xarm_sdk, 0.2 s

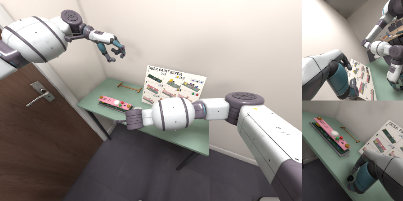R 534 158 32, 0 0 -100, 99 12 0, 18, tips 21 31 153, 23 84 155, 9 54 93. L 711 279 383, 1 -42 -91, -1 91 -42, 20, tips 24 -30 133, 25 -87 135, 9 -54 92. Base. Head 9 48. Camera 191 12 648, 66 11 -74, 16 -99 0
right.set_servo_cartesian([533.7, 157.9, 32.3, -179.8, -0.2, 96.7])
right.set_gripper_position(126)
right.move_thumb(21.5, 31.1, 153.2)
right.move_index(23.0, 84.1, 154.5)
right.move_middle(8.6, 54.3, 93.3)
left.set_servo_cartesian([711.2, 278.6, 382.6, -155.2, 0.4, -179.1])
left.set_gripper_position(146)
left.move_thumb(24.1, -29.8, 133.3)
left.move_index(25.1, -86.8, 135.4)
left.move_middle(8.8, -54.3, 92.5)
base.move(0.0, 0.0, 0.0)
head.move(9.0, 47.7)

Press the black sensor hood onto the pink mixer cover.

right.set_servo_cartesian([533.8, 157.9, 27.3, -180.0, -0.4, 96.7])
right.set_gripper_position(125)
right.move_thumb(21.4, 30.7, 152.9)
right.move_index(22.9, 83.5, 154.9)
right.move_middle(7.7, 54.2, 92.8)
left.set_servo_cartesian([710.9, 278.7, 383.2, -155.2, 0.4, -179.2])
left.set_gripper_position(147)
left.move_thumb(24.0, -28.9, 133.3)
left.move_index(25.7, -86.7, 135.5)
left.move_middle(8.8, -54.3, 92.6)
head.move(8.9, 47.7)
